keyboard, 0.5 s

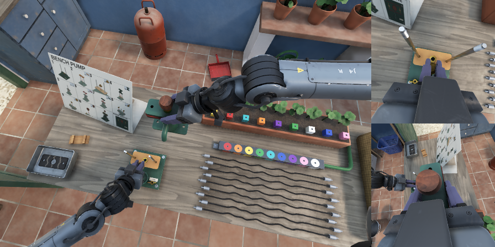R -52 497 236, -72 69 14, 19 0 98, 60. L -195 755 106, 12 78 62, 98 0 -19, 15. Base. Camera 880, 0 93 36, 100 0 0

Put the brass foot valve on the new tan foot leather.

R> x10 L> d9 f19 w28 x14
